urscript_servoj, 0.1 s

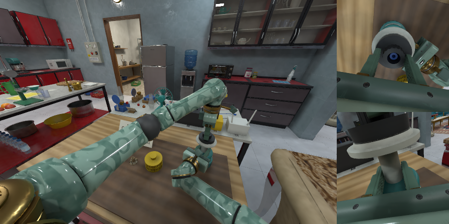R joints 69 -22 -98 48 6 -98 -45, 623 136 95, 99 -11 -6, -11 -99 0, 33. L joints 89 14 -53 62 123 -148 -158, 619 139 191, 0 -2 -100, -98 -22 1, 48. Torso joints 266. Base. Head 35 28. Camera 171 52 529, 73 50 -47, 57 -82 0
servoj([1.2111, -0.3782, -1.7100, 0.8448, 0.1013, -1.7064, -0.7840]) # right
rq_move(178) # right
servoj([1.5554, 0.2371, -0.9331, 1.0788, 2.1472, -2.5761, -2.7607]) # left
rq_move(144) # left
set_torso([0.266])
set_base([0.000, 0.000, 0.0000])
set_head([0.6024, 0.4887])

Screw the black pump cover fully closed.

servoj([1.2098, -0.3811, -1.7096, 0.8381, 0.1010, -1.7065, -0.7828]) # right
rq_move(201) # right
servoj([1.5583, 0.2354, -0.9358, 1.0759, 2.1484, -2.5735, -2.7545]) # left
rq_move(136) # left
set_base([0.000, 0.000, 0.0001])
set_head([0.6007, 0.4905])
